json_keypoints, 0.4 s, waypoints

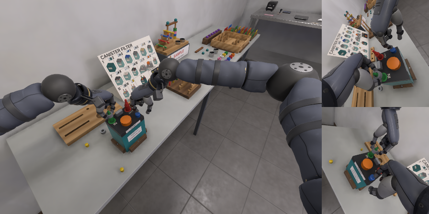R 534 30 192, -1 0 -100, 28 96 0, 17, tips 15 24 124, 15 70 125, 7 43 74, -10 40 66, -22 39 60. L 524 162 201, -1 1 -100, -87 49 1, 10, tips 15 -29 124, 15 -64 125, 7 -44 66, -10 -40 58, -21 -40 53. Base. Head -6 46. Camera 131 -8 622, 69 -7 -72, -10 -99 0
{"right": {"points": [534.2, 29.9, 312.2, 528.3, 12.4, 192.1, 538.7, 48.2, 192.2], "thumb": [15.2, 24.2, 124.3], "index": [15.1, 69.7, 125.1], "middle": [6.6, 43.4, 74.5], "ring": [-10.1, 39.9, 65.8], "little": [-21.7, 38.8, 59.6]}, "left": {"points": [524.1, 160.5, 321.0, 510.4, 169.2, 201.2, 536.6, 154.6, 200.9], "thumb": [15.2, -28.7, 124.2], "index": [15.4, -63.9, 125.3], "middle": [6.8, -43.6, 65.7], "ring": [-9.8, -40.4, 58.1], "little": [-21.1, -39.9, 52.7]}, "base": [0.0, 0.0, 0.000], "head": [-0.100, 0.799]}

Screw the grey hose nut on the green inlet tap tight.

{"right": {"points": [534.1, 29.8, 312.2, 528.2, 12.1, 192.2, 538.7, 48.2, 192.3], "thumb": [15.5, 25.0, 124.3], "index": [15.0, 69.7, 125.0], "middle": [6.5, 43.4, 73.7], "little": [-21.5, 38.7, 59.6]}, "left": {"points": [523.7, 161.4, 321.0, 520.4, 171.1, 201.0, 526.8, 152.1, 201.0], "thumb": [16.4, -41.9, 120.7], "index": [17.3, -50.9, 121.4], "middle": [6.8, -44.6, 62.7], "ring": [-10.2, -41.3, 56.7], "little": [-20.8, -40.3, 51.6]}, "head": [-0.103, 0.798]}
